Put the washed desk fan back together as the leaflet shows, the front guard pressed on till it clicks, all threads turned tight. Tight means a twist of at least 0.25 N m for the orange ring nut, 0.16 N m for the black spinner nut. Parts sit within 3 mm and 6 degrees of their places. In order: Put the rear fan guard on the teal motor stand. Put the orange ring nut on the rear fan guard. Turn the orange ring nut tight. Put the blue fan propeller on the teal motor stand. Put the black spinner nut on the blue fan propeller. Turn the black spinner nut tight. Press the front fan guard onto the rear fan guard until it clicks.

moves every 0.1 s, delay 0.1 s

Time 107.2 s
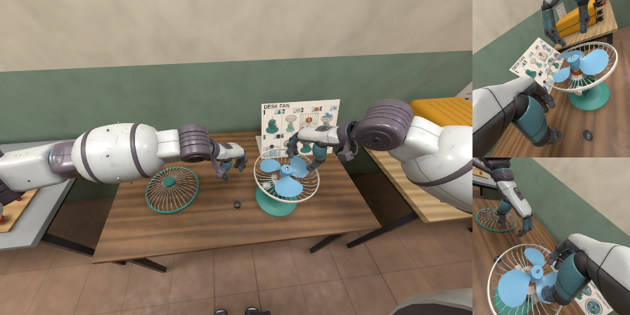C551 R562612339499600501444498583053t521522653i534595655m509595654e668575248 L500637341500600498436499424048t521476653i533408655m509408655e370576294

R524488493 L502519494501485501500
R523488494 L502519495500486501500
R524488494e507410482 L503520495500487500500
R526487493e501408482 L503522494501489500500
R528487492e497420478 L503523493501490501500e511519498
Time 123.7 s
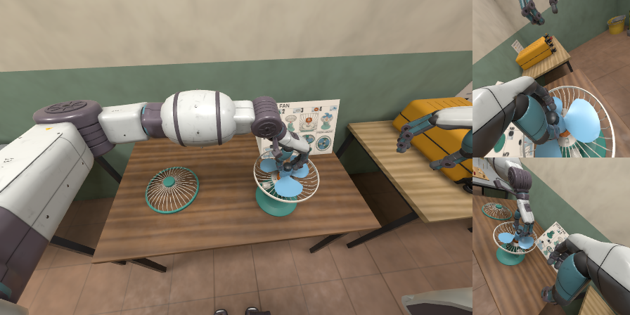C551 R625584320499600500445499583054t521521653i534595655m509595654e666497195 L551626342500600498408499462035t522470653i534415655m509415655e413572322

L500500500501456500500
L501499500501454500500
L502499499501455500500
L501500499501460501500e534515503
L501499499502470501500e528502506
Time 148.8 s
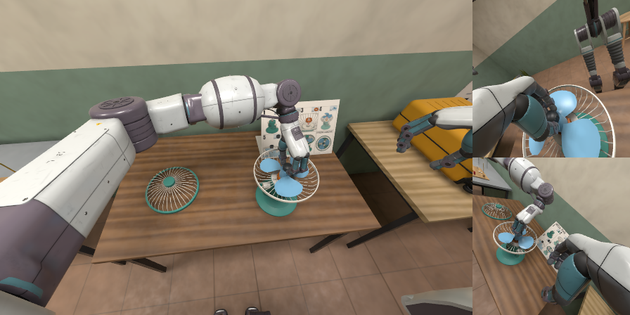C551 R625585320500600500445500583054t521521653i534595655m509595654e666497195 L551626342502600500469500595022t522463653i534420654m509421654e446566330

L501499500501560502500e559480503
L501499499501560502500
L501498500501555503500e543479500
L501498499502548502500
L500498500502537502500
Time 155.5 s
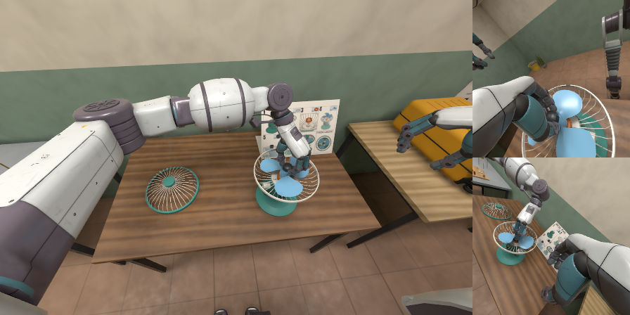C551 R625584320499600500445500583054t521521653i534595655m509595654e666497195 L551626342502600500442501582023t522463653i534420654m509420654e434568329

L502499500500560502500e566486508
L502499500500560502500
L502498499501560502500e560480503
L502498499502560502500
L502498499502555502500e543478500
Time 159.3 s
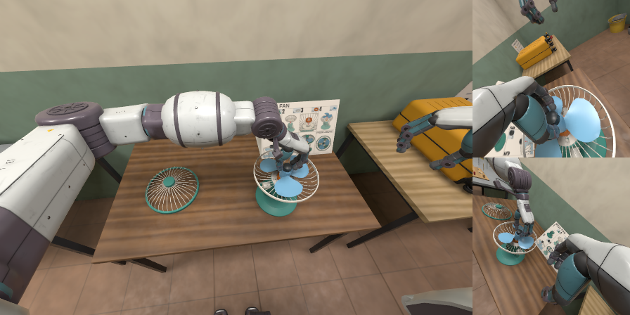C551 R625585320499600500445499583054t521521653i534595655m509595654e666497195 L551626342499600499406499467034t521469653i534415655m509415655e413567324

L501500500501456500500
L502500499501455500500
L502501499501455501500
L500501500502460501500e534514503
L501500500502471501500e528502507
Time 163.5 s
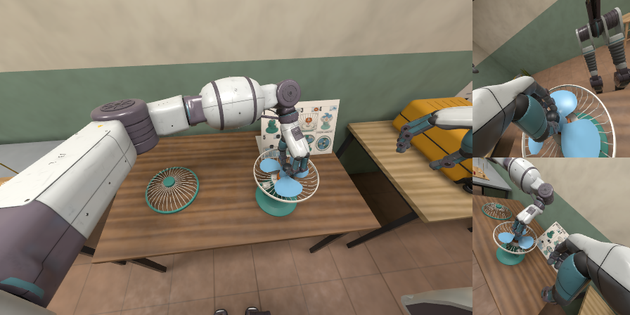C551 R625585320499600500445500583054t521521653i534595655m509595654e666497195 L551627342501600500453501588021t522463653i535421654m509422654e439568329

L500499499501527501500e529492503
L499499500501524501500
L499500500500496500500
Lt497469488i496518494m500514494
hold
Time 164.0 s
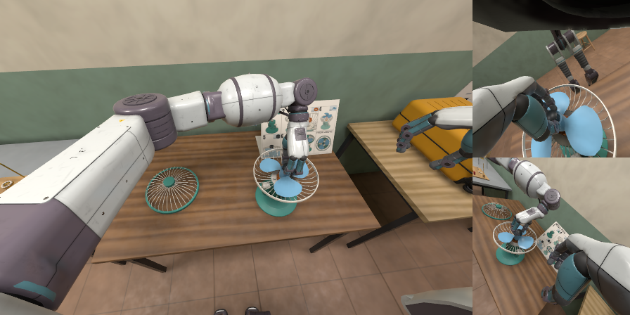C551 R624585321499600500445499583054t521521653i534595655m509595654e665497196 L551627342501600500484500599021t525462653i535420654m509423654e448566330

hold
hold
hold
L500500500500502500500
L500501500500505500500
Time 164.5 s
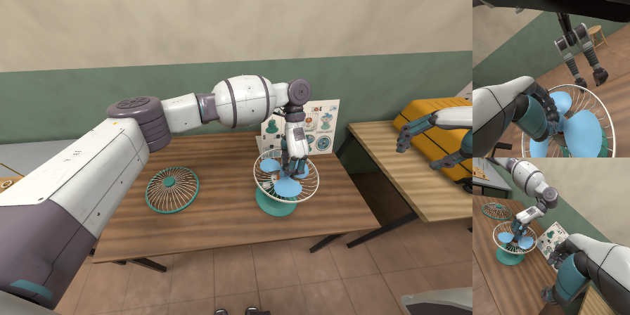C551 R625585321499600500445499583054t521521653i534595655m509595654e666497196 L551627342501600499476501597021t522462653i534420654m509422654e446567330

L500501500501508500500
L500501500501509500500
L500501500501508500500
L500501500500505501500
hold
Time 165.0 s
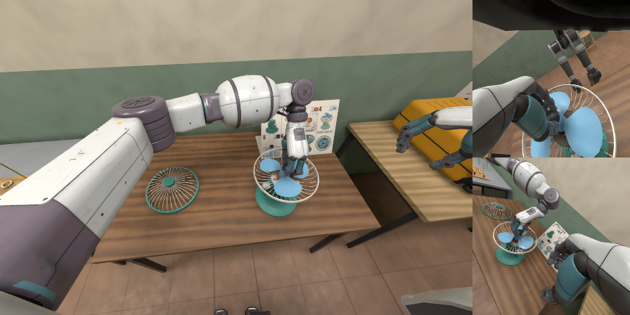C551 R625585321499600500445499583054t521521653i534595655m509595654e666497196 L551627342502600499487501599021t524462653i534420654m509422654e449567330

hold
L499501500501501500500
Lt497470488i498518494
hold
hold
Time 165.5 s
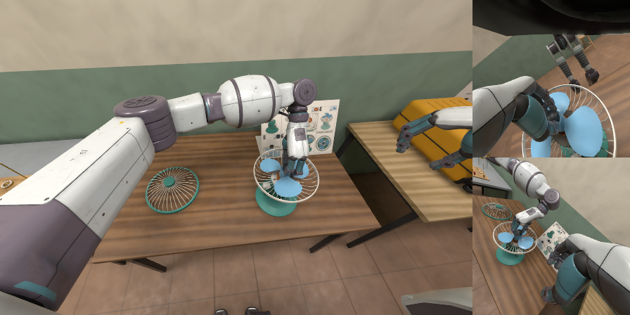C551 R625585321499600500445499583054t521521653i534595655m509595654e666497196 L551627342502600500488500599021t524462653i534420654m509422654e450567330

L499501500500501500500
L499501500500502500500
L499501500500503500500
L499501500500504500500t496470488
L499501500501504500500
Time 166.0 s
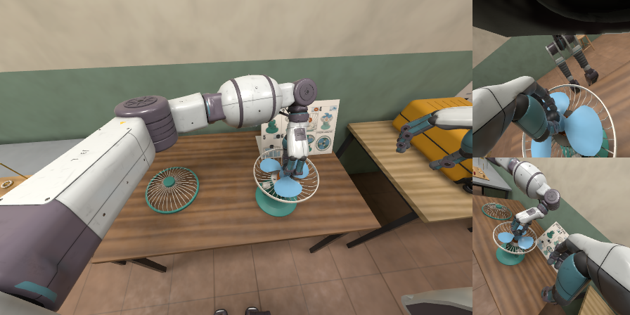C551 R625585321499600500445499583054t521521653i534595655m509595654e666497196 L551627342502600499490501600021t524462653i534420654m509423654e450567330

L499501500501504501500
hold
hold
hold
Lt495469489m500513495
L499501501500502500500
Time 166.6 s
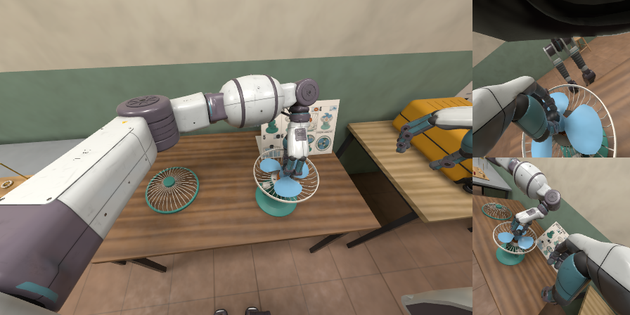C551 R625585321499600500445499583054t521521653i534595655m509595654e666497196 L551627342501600500494501600021t524462653i534420654m509423654e451567330

L499501501500503500500
L499501500501504500500
L499501500501504500500e502495501
hold
hold
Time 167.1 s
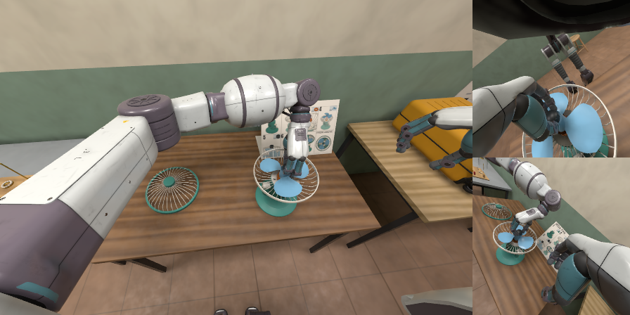C551 R625585321499600500445499583054t521521653i534595655m509595654e666497196 L551627342502600500498501600021t523462653i534420654m509423654e452566331

L500500500500500500500
hold
hold
hold
L500500500500500500500
hold
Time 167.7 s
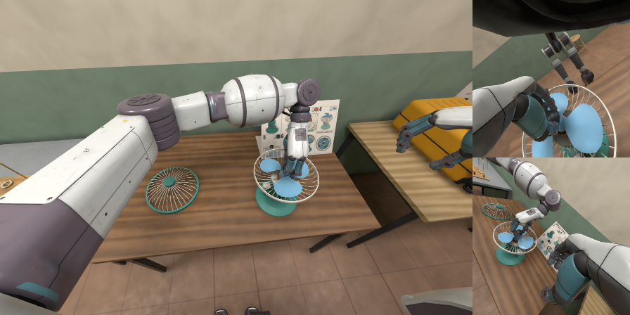C551 R625585321499600500445499583054t521521653i534595655m509595654e666497196 L551627342502600499497501600021t522463653i535420654m509423654e452566331

Lt495469488
hold
Lt497471489i497516495m499512495
Lt498486496i498508498m500506498
Lt501500500i500501500m501500500
Lt500501500i500499500m501499500
Lm500499500
Lt499500500i500499500m500499500
Lt500501500i500499500m500499500
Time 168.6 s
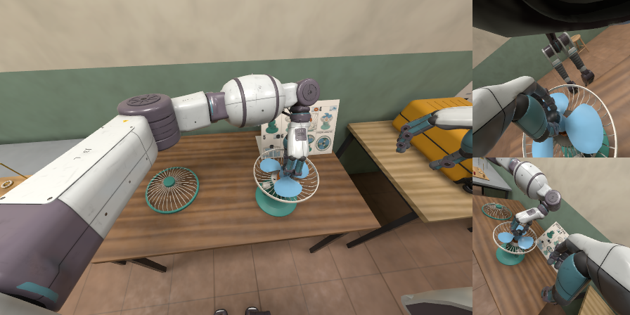C551 R625585321499600500445499583054t521521653i534595655m509595654e666497196 L551627342502600499497501600026t522466653i535418655m509420654e452566331

Lt500505500i500495500m500494500
Lt500509500i499490500m500489500
Lt499510500i499488500m500486500
Lt499510500i499489500m500489500
Lt500510500i500490500m500491500
Lt500510500i500491500m500492500
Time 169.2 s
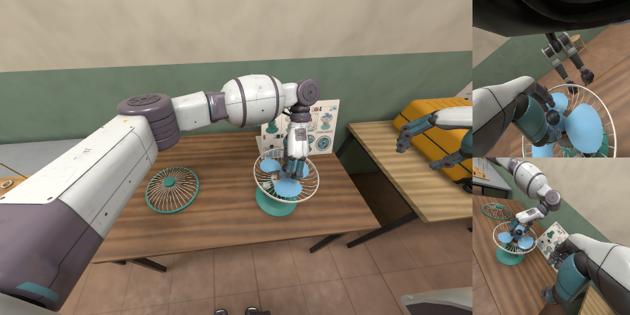C551 R625585321499600500445499583054t521521653i534595655m509595654e666497196 L551627342502600499497501600053t521478653i534404655m509405654e452566331

Li500495500
hold
Li500501500
hold
L500495500500501500500
L499487500501502500500
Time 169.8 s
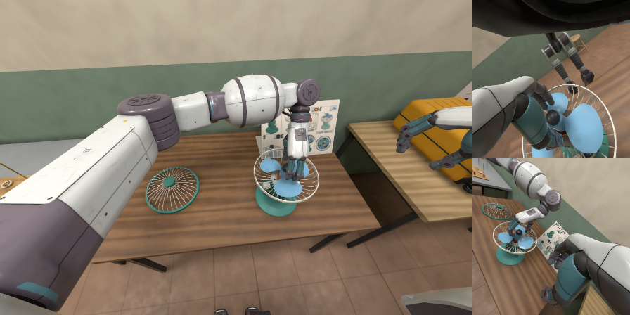C551 R625585321499600500445499583054t521521653i534595655m509595654e666497196 L551627342502600499497501600068t521486653i534398655m509398654e452566331

L496480501
L492479501
L484485501
L476491502e478493501
L464499504e467496499
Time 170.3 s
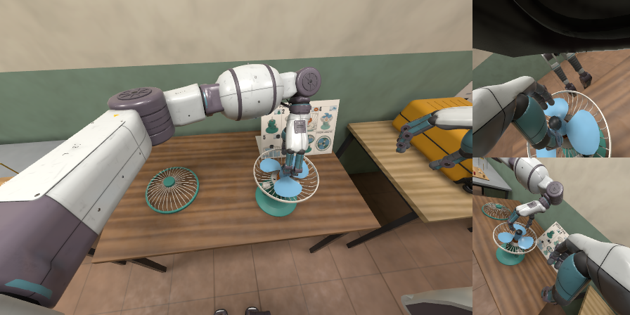C551 R625585321499600500445499583054t521521653i534595655m509595654e666497196 L547619343502600500499500600068t521486653i534398655m509398654e449562331

L453504504499499501500e458500496
L443511504499499501500e450505493
L438515505e446506490
L436517506e446506487
L436518506e448506484
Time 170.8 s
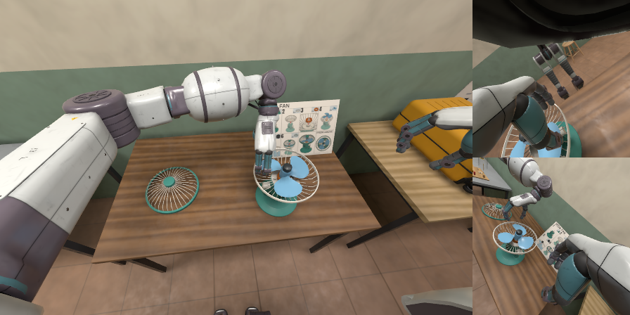C551 R625585320499600500445499583054t521521653i534595655m509595654e666497195 L518623345502600500498500600068t521486653i534398655m509398654e422563327

L436519505500499501500e450505482
L436520505e451505481
L436520505e454504480
L436520505500499501500e456503479
L436520506e459502477
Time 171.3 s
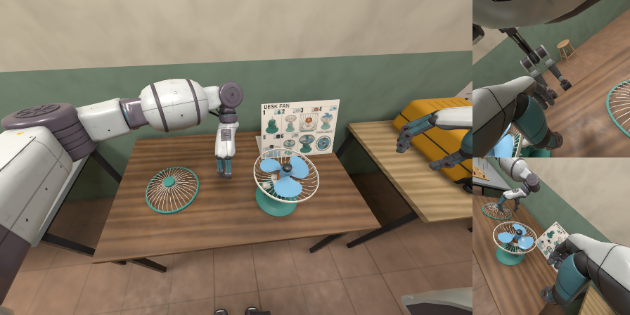C551 R625585320499600500445499583054t521521653i534595655m509595654e666497195 L489632347502600500497500600068t521486653i534398655m509398654e401565320

L436521505e462502477
L437520505e464501477
L437521505500499501500e466501477
L437522505e469502477
L437522505500499501500e472501477
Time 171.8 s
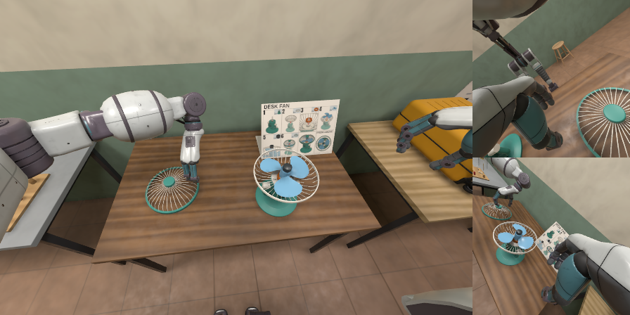C551 R625585320499600500445499583054t521521653i534595655m509595654e666497195 L457643350501600500495500600068t521486653i534398655m509398654e382566308

L439523505e476501478
L442523504e479502480
L451522504e484503484
L461522503500500502500e489504489
L474518503e495504493
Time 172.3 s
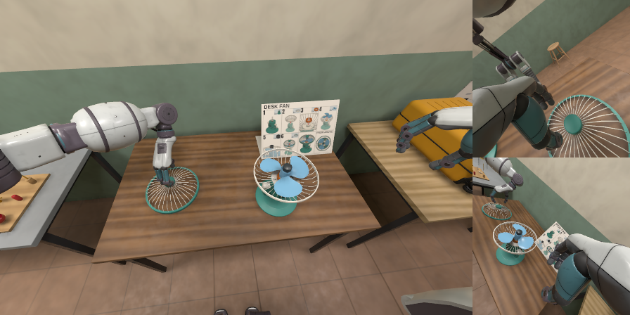C551 R625585321499600500445499583054t521521653i534595655m509595654e666497196 L430654352501600500495500600068t521486653i534398655m509398654e370567297

L485515501e498504496
L493509501
hold
hold
hold
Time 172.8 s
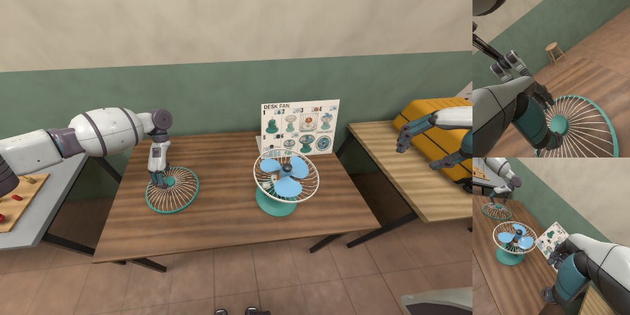C551 R625585321499600500445499583054t521521653i534595655m509595654e666497196 L423659353500600500495500600068t521486653i534398655m509398654e368569295

hold
L500504500
L501507501
L501511501
L502512502501500499500
L502513501
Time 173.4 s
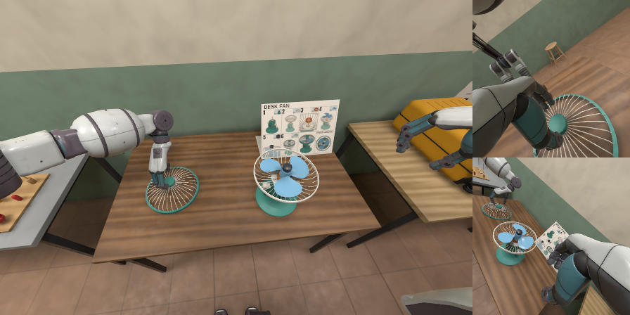C551 R625585321499600500445499583054t521521653i534595655m509595654e666497196 L424662353499600500494500600068t521486653i534398655m509398654e369570296

L501512501
L500512501
L500512501
L500510500
L500507499
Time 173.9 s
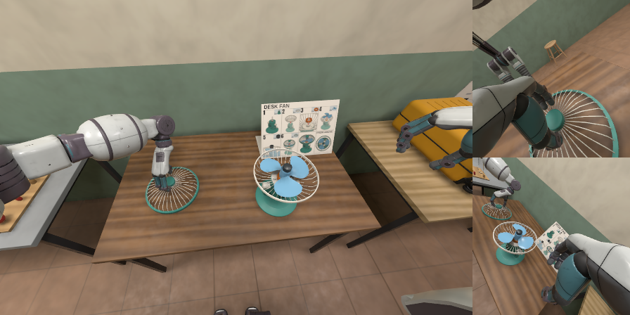C551 R625585321499600500445499583054t521521653i534595655m509595654e666497196 L424668354500600501494499600068t521486653i534398655m509398654e371574296

hold
hold
hold
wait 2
L501500500499500500500t500496500i500504500m500504500
Lt500493500i500507500m500507500
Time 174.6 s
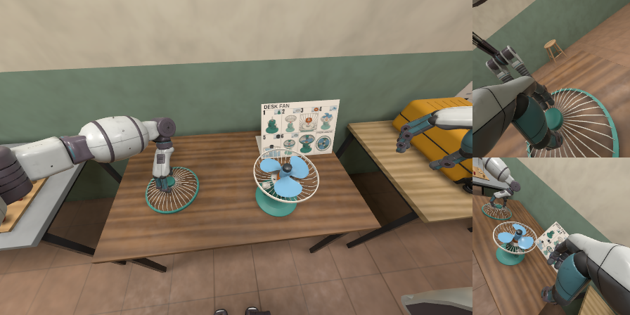C551 R625585321499600500445499583054t521521653i534595655m509595654e666497196 L424670353500600501495499600068t521486653i534398655m509398654e371574296

Lt500490500i500510500m500510500
Lt500489500i500510500m500510500
Lt500490500i500511500m500511500
Lt500490500i500505500m500505500
Lt500496499i499503499m500502499
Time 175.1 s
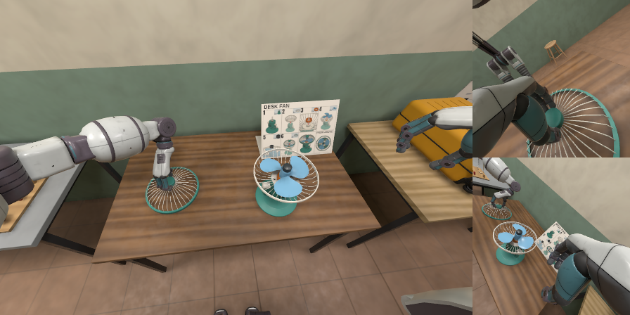C551 R625585321499600500445499583054t521521653i534595655m509595654e666497196 L424670353500600500495500600044t521475654i534411655m509411655e372575296

Lt502482496i498508498m499508497
Lt503469491i498515496m499514495
Lt503466490i498517496m499516495
Lt503465489i498520495m499518494
hold
Lm500518494
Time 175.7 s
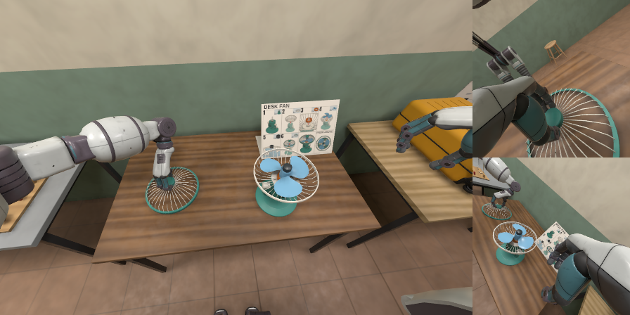C551 R625585321499600500445499583054t521521653i534595655m509595654e666497196 L424670353500600500495500600041t521473653i534411655m508412654e372575296

L500498500
L500491500e498493501
L500481500500499500500e495488500
L501466500500498500500e492484499
L503456499500497500500e490482497
L508449500500496500500e491480498
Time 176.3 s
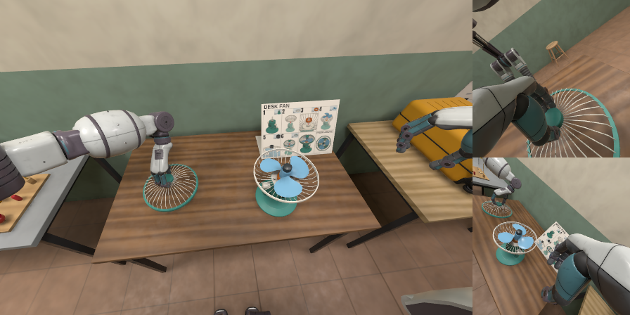C551 R625585320499600500445500583054t521521653i534595655m509595654e666497195 L425661353500600500493500600041t521473653i534411655m509412654e370571296

L512448499500495500500e493480500
L517451498499494500500e496483502
L522453498499494500500e499484504
L528456498499494500500e503486506
L533459498499494499500e506487508
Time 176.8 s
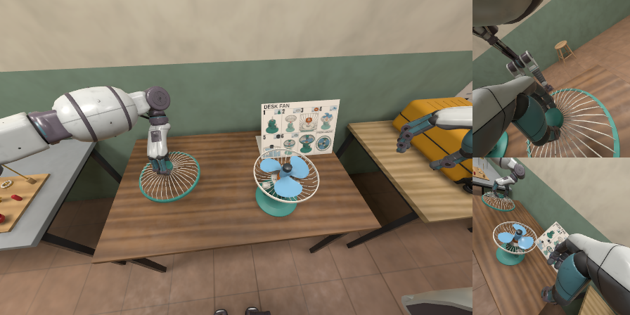C551 R625584320499600500445500583054t521521653i534595655m509595654e666497195 L432636352499600500484500599041t521473653i534411655m509412654e366561296

L539462497499493499500e509489511
L544464496500492499500e511491513
L550467495500492500500e515493516
L555468496500491499500e519493519
L559472495499491499500e523493521
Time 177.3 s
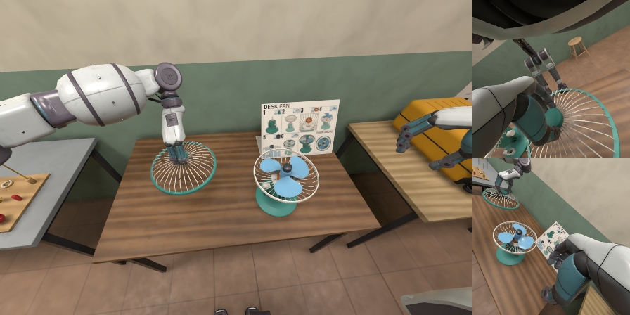C551 R625585321499600500445500583054t521521653i534595655m509595654e666497196 L454618351499600500471499596041t521473653i534411655m509412654e371556301

L560475495499491499500e525494521
L562477495500491499500e527495521
L562478495500490499500e528496521
L563480494500490499500e530495521
L562480495500490499500e532494521
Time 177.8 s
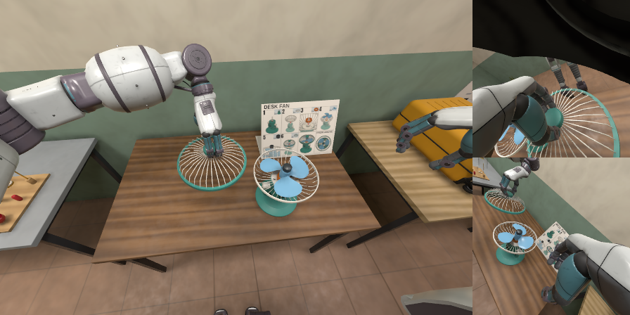C551 R625585320499600500445500583054t521521653i534595655m509595654e666497196 L484606348499600500456500590041t521473653i534411655m509412654e384552312

L563480495500491499500e534493520
L563482494500491498500e536494520
L564482494500491498500e537493519
L563483495500491499500e539493518
L563485495501492499500e542493517
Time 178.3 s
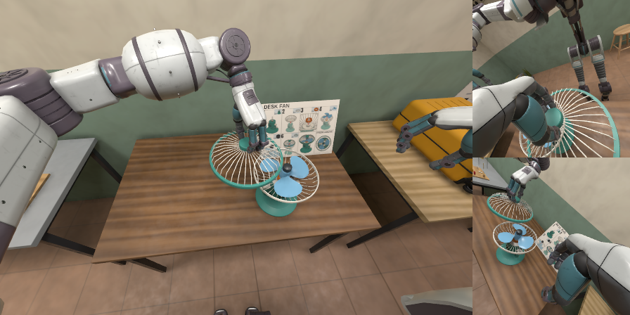C551 R625585320499600500445500583054t521521653i534595655m509595654e666497196 L518595344499600499441500581041t521473653i534411655m509412654e406548325

L561489495501493499500e542494515
L555494496501494499500e538496512
L547499497500495499500e532499509
L537504497500496498500e526502507
L529509498501496498500e520505504
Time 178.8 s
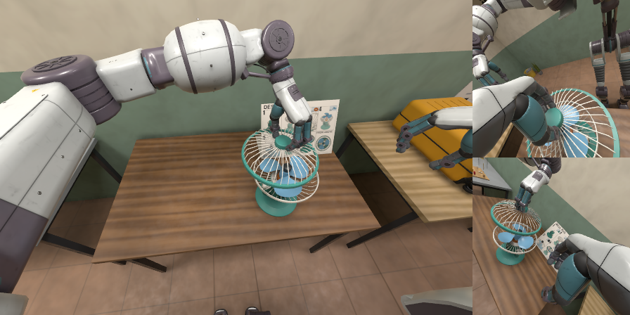C551 R625585321499600500445500583054t521521653i534595655m509595654e666497196 L542593342499600499434500575041t521473653i534411655m509412654e422546330

L521515499501497499500e515508502
L516519499501498499500e511509501
L510520499500498499500
L505515500
L501507501
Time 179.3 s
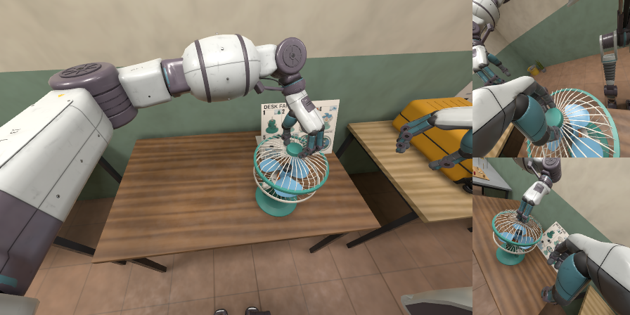C551 R625585321499600500445500583054t521521653i534595655m509595654e666497196 L551601342500600499431500572041t521473653i534411655m509412654e430549331

hold
hold
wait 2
L500500500
hold
hold
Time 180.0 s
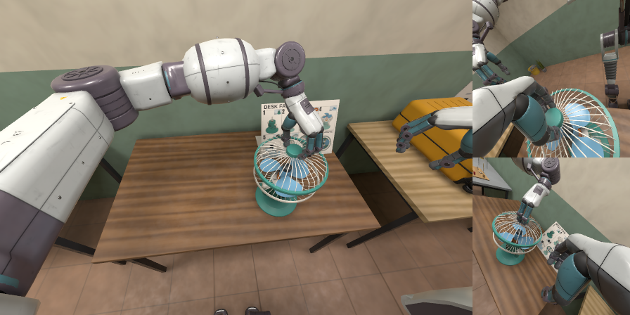C551 R625585321499600500445499583054t521521653i534595655m509595654e666497196 L551602342500600500431501572041t521473653i534411655m509412654e430551331

L500504500
L500510500
L500518499501500501500
L500522499e501507500
L500523499
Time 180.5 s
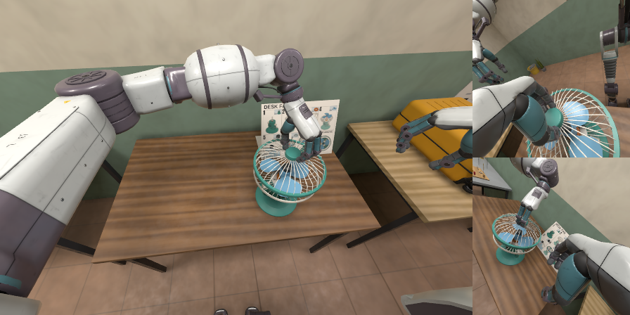C551 R625585321499600500445499583054t521521653i534595655m509595654e666497196 L551607342500600500431499572041t521473653i534411655m509412654e430553331

L500520500
L500516500
L500512500
L500508500
L500506500
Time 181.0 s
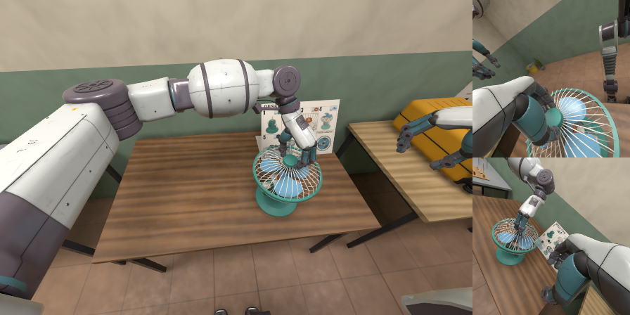C551 R625585320499600500445499583054t521521653i534595655m509595654e666497195 L551616341500600500431499572041t521473653i534411655m509412654e430558330

L500505500
L500506500
L500506500
L500506500
L500507500e500500500
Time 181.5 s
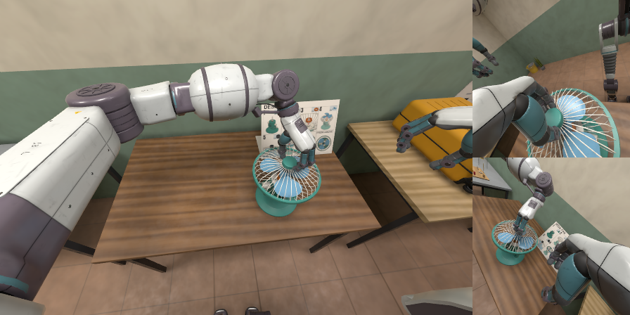C551 R625585320499600500445499583054t521521653i534595655m509595654e666497195 L551618342500600500431500572041t521473653i534412654m509413654e431559330

L499509500
L499511500
L499513500
hold
hold
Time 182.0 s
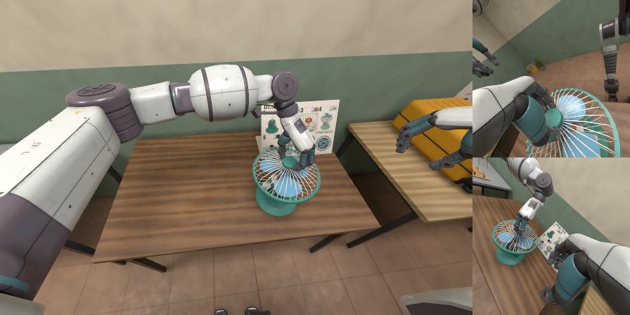C551 R625585321499600500445499583054t521521653i534595655m509595654e666497196 L551619342500600500430500572041t521474653i534413654m509413654e431559331

L499509500
L499506500
L499503500
L499501500
L499499500
L499498500
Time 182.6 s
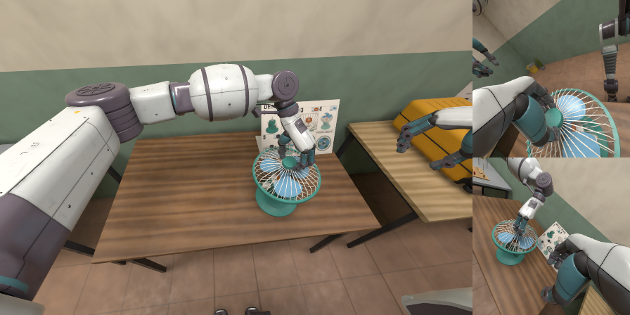C551 R625585320499600500445500583054t521521653i534595655m509595654e666497195 L551618341500600500430500572041t521474653i534412654m509413654e430559330

hold
hold
L499497500
L499496500
hold
hold
hold
L500499499
hold
L499499500
hold
L500499500
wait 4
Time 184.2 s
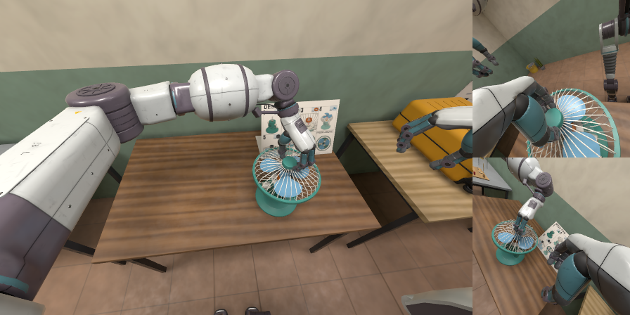C551 R625585320499600500445499583054t521521653i534595655m509595654e666497195 L551618342500600500431500572041t521474653i534412655m509413655e431559330

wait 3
L500500500t503471493i498515497m499514496
Lt501489498i499506499m500505498
Lt500501500i500499500m501500500
Lm500499500
Li500499500
Lt500500499m500499500
Lt500502500i500498500m500498500
Lt500505500i500493500m500493500
Lt500508500i499489499m500490499
Lt500505500i500493500m500493500
Li500498500
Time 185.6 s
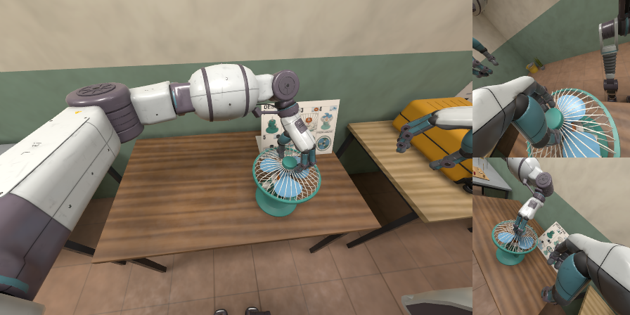C551 R625585320499600500445499583054t521521653i534595655m509595654e666497195 L551618342500600500431499572056t521481653i534403655m509404654e431559330

Lt501500500
L500499500
L500491500i500501500
L499482500t500499500
L499476500
L498477499
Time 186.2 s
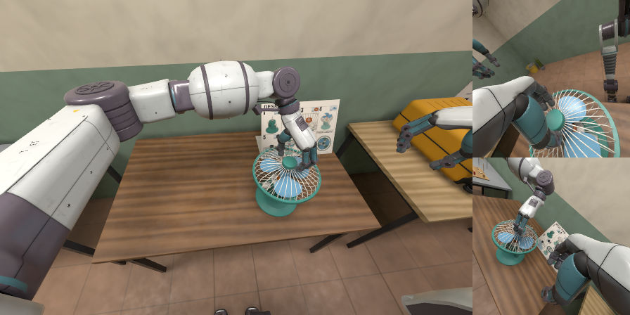C551 R625585320499600500445499583054t521521653i534595655m509595654e666497195 L551615342500600501431499572061t521483653i534402655m509401655e430558330

L496479499e496486501
L493480499
L488481499
L484483499
L478484499
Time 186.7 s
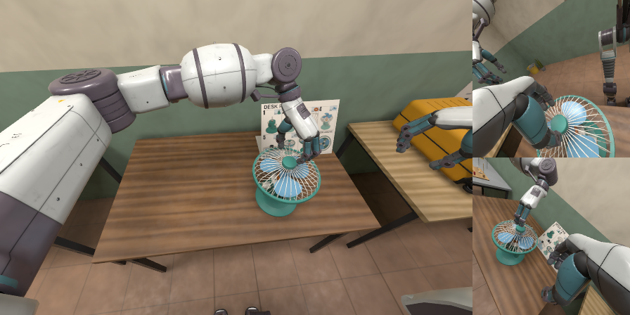C551 R625585321499600500445499583054t521521653i534595655m509595654e666497196 L548604341500600501431499572060t521482653i534402655m509401655e427552331

L474485498
L468485498e471491493
L464486498e467490491
L464488498e468493490
L468492498e473497490
